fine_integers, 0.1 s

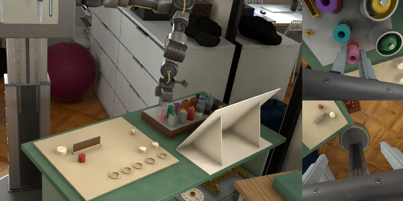R 383 -53 509, 0 0 -100, 0 -100 0, 110. L 338 538 86, 0 1 -100, 97 -26 0, 24. Base. Camera 1734 -133 925, -82 36 -46, 34 93 12
38282,-5306,50881,-31415,-4,6,11000,33806,53776,8617,-24854,-19142,-48,2384,0,0,0

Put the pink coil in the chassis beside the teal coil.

38293,-5309,50869,-31411,-5,5,11000,33773,53722,8691,-24870,-19154,92,3884,0,5,2
